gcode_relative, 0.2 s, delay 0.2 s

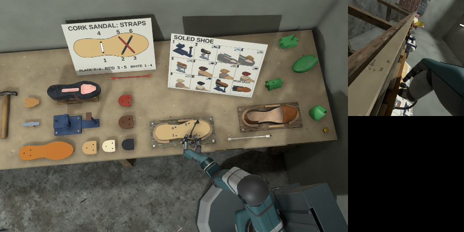R 202 -482 49, -27 -92 -29, 91 -34 22, 11, tips 14 28 124, 15 66 126, 7 43 67. Base. Camera 382 -213 1482, -10 -26 -96, -94 33 0

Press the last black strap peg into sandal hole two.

G91 G1 X0.3 Y-0.3 Z3.0 A7.5 B-0.4 C-1.0 S11.4
